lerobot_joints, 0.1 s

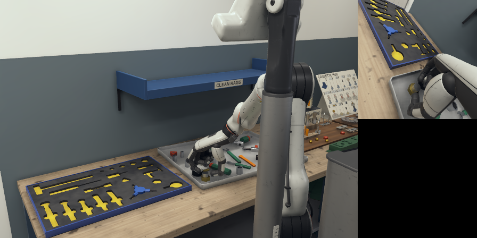R joints 21 1 121 32 58 -108, 539 -37 844, 2 2 -100, 74 67 3, 21, tips 24 37 155, 24 97 156, 9 62 105, -14 57 94, -30 56 84. Torso joints 343. Base. Camera -508 545 1436, 87 -39 -29, -41 -91 -1
{"j1.pos": 20.8, "j2.pos": 1.5, "j3.pos": 120.7, "j4.pos": 32.3, "j5.pos": 57.5, "j6.pos": -107.9, "grip.pos": 16, "thumb_x.pos": 23.8, "thumb_y.pos": 36.9, "thumb_z.pos": 154.9, "index_x.pos": 24.0, "index_y.pos": 96.8, "index_z.pos": 156.4, "middle_x.pos": 8.7, "middle_y.pos": 61.9, "middle_z.pos": 105.4, "ring_x.pos": -14.0, "ring_y.pos": 56.9, "ring_z.pos": 94.0, "little_x.pos": -30.1, "little_y.pos": 55.9, "little_z.pos": 84.3, "t1.pos": 343.5, "forward.pos": 0.0, "left.pos": 0.0, "turn_left.pos": 0.0}

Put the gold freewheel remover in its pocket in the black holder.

{"j1.pos": 20.6, "j2.pos": 1.4, "j3.pos": 121.4, "j4.pos": 32.9, "j5.pos": 56.2, "j6.pos": -107.9, "grip.pos": 13, "thumb_x.pos": 24.4, "thumb_y.pos": 39.0, "thumb_z.pos": 154.4, "index_x.pos": 24.5, "index_y.pos": 94.2, "index_z.pos": 155.9, "middle_x.pos": 8.7, "middle_y.pos": 61.7, "middle_z.pos": 105.3, "ring_x.pos": -13.7, "ring_y.pos": 56.6, "ring_z.pos": 94.0, "little_x.pos": -29.8, "little_y.pos": 55.8, "little_z.pos": 84.1, "t1.pos": 343.5, "forward.pos": 0.0, "left.pos": 0.0, "turn_left.pos": 0.0}
